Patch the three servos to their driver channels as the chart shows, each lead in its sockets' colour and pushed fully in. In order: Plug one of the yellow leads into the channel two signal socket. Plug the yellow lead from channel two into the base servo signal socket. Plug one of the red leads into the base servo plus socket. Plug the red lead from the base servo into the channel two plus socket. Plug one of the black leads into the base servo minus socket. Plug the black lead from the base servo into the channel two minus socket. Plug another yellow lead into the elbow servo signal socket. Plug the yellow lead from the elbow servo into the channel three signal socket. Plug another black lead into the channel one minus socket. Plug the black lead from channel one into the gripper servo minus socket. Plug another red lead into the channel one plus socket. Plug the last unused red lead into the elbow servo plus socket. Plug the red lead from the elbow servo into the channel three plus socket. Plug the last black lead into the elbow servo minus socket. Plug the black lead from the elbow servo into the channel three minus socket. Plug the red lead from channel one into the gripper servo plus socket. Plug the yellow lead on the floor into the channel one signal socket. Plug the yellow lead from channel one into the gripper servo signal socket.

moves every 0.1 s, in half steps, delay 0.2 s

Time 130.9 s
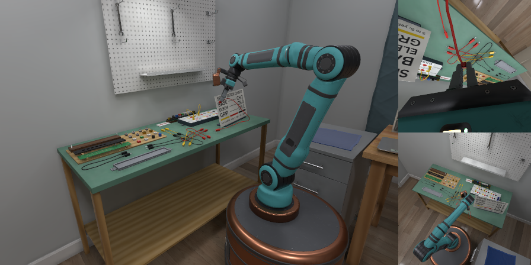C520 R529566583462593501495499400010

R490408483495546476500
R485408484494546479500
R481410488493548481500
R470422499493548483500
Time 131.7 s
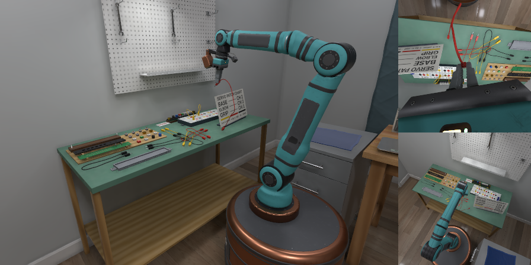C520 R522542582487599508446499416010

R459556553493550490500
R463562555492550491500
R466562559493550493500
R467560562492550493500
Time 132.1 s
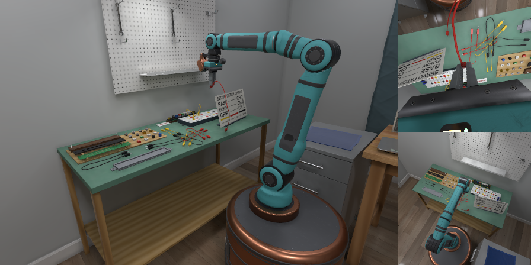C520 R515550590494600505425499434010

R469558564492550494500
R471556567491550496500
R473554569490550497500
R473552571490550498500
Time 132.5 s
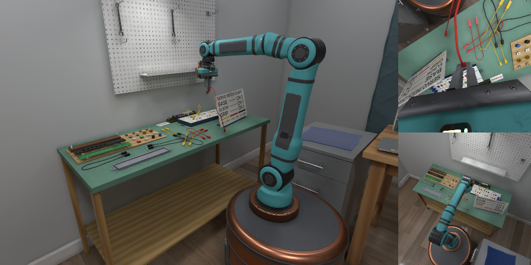C520 R509559600499600501410500457010

R474550572489550496500
R476550572487548496500
R475548572486548497500
R476546571484548499500
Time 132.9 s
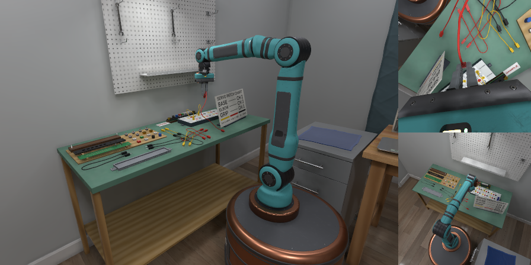C520 R505568612500600495401499484010

R477546570484548500500
R478544571482548501500
R479544571480546503500
R479544571478546504500
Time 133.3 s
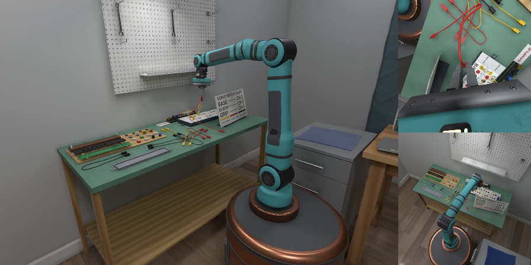C520 R501576624498599486401500510010

R479544568477544508500
R481546566476544510500
R480544565474544512500
R480546563474544512500
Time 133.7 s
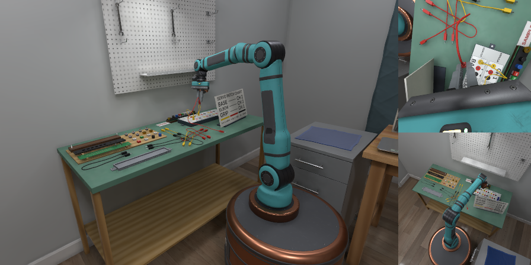C520 R497583635490596475406499535010

R480548559473542514500
R483552554475540517500
R483554547476540519500
R490558533477536520500
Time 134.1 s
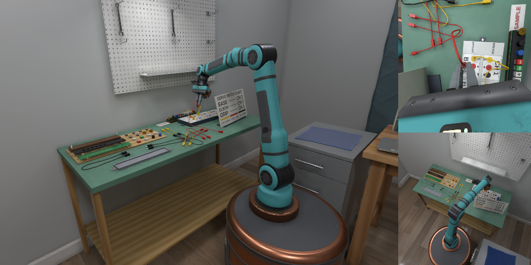C520 R494591645476591465417500556010

R496560518480532517500
R499560506487522513500
R500556500
R500542497
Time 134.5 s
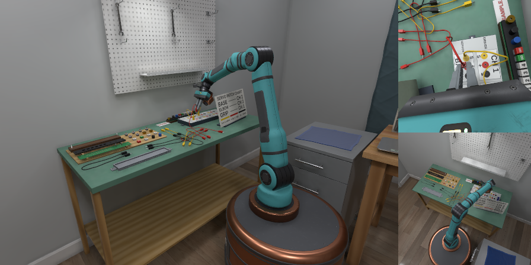C520 R493601649461583460429500570010

R500526497
R500512497
hold
hold
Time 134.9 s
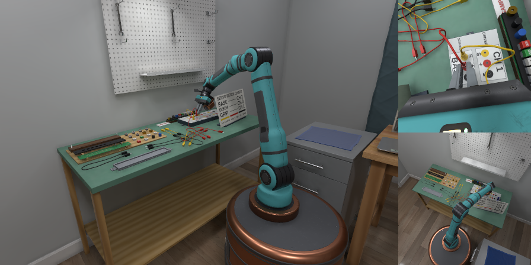C520 R493607649459582461430499571010

hold
R500498497500500500490
R500500497499500499500
R500504497
R499508499
R499510499
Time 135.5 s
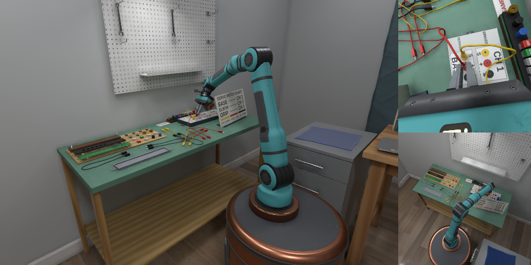C520 R493607649459582460430500572010

R500512497
R500512497
R500514497
R499514499
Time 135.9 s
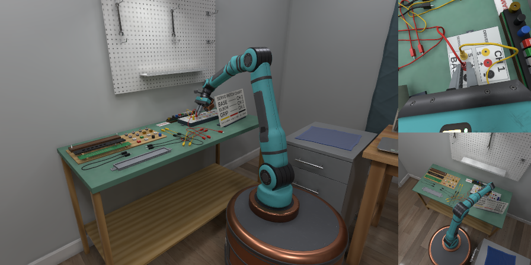C520 R493609649459582460430500571010

R499516499
R499516499
R499518499501502499500
R499522499
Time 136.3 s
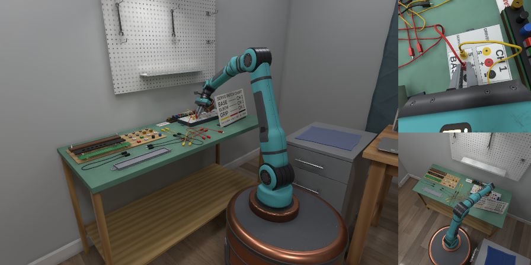C520 R493611649459582460430500571010

R499522499
R500522497
R499498499501500499500
hold
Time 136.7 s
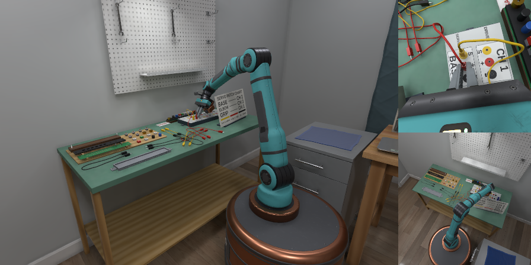C520 R493612649459582459430500572010

hold
hold
hold
hold
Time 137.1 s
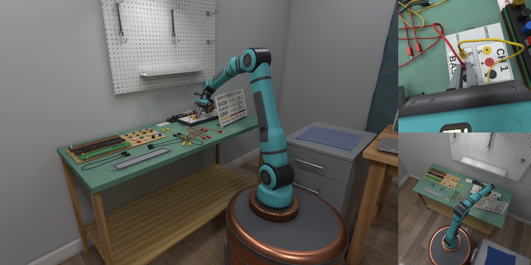C520 R493612649460582459430501572010

R500496497500500500500
hold
hold
hold
R500496497500500500510
R500496497500500500509
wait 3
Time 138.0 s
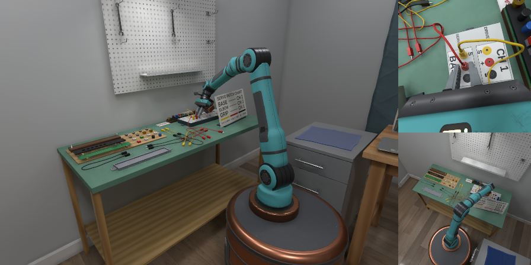C520 R493612649460582459430501572019

hold
R503480500507502501500
R507456501511502503500
R513424499516502504500
R514400494516504504500
R517380486516508498500
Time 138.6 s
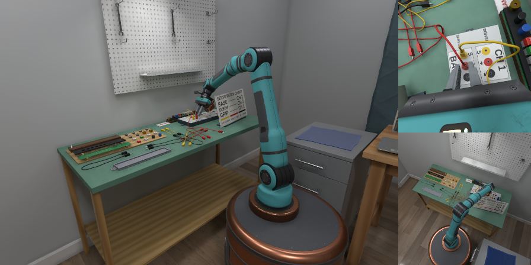C520 R494607649458583463431497572019

R517368477514512491500
R518362467512516484500
R519362458510518480500
R521366449508524475500
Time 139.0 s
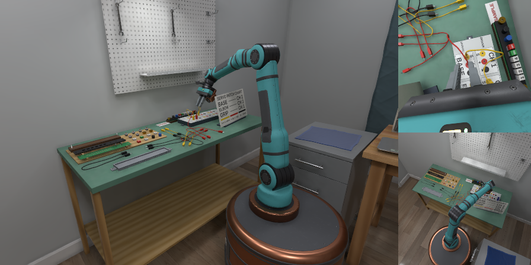C520 R496587647459587472435493575019

R525374442508528472500
R526390434505532468500
R528408431505534466500
R526432431502536463500
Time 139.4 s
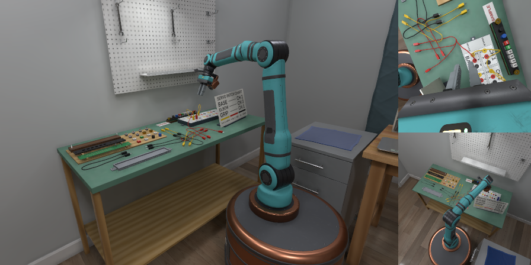C520 R500567638469593481446499584019

R526452432501536463500
R525474434501536464500
R527490435499534464500
R526508437499534463500
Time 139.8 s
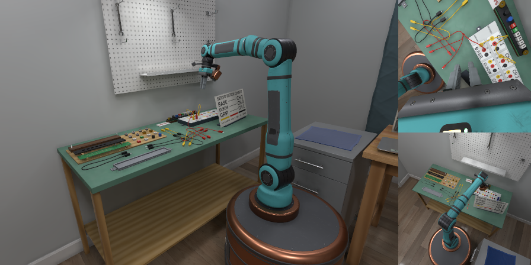C520 R504558628485598487464507593019

R528520440500534462500
R526534443500532461500
R526544444500530459500
R526556447500530458500
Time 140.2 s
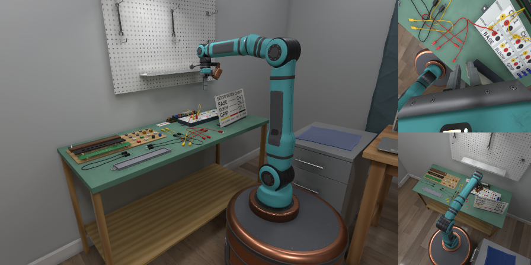C520 R508561618503599488485512598019

R527564449500528458500
R528572453500528456500
R528580456500526456500
R528588459502524454500
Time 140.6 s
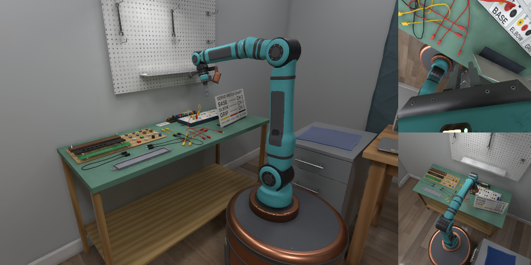C520 R512571610524596486504513599019

R529592461502522454500
R527598464502518453500
R529600467502516453500
R530606469502514451500
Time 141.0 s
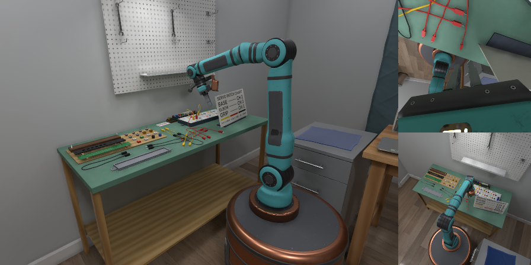C520 R517586604545587483519509598019

R530606472503514452500
R531602475502512454500
R531592478501508460500
R529578485496506468500
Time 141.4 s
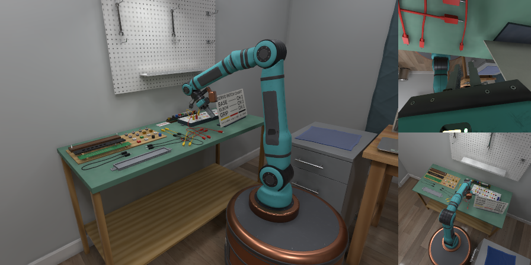C520 R521603600565573480528501596019

R525562487493504479500
R518540492494502487500
R513522494495502493500
R508510497
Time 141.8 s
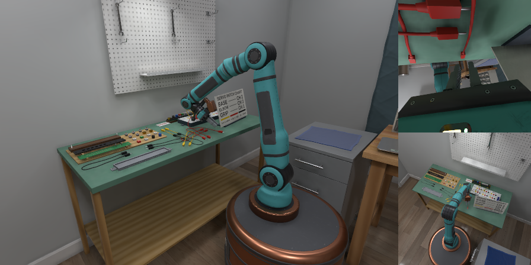C520 R525614597575562476531499595019

hold
R502500499
hold
hold
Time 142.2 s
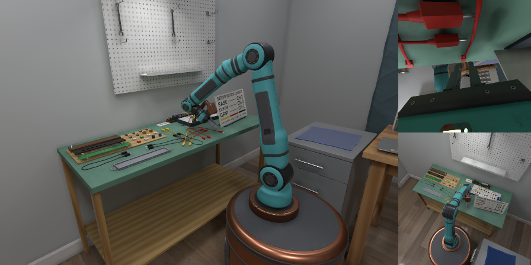C520 R526616597576560475532500595019

R511512496501496502507
R523524492501494504500
R528530490
R527526491501496502500
R516518492
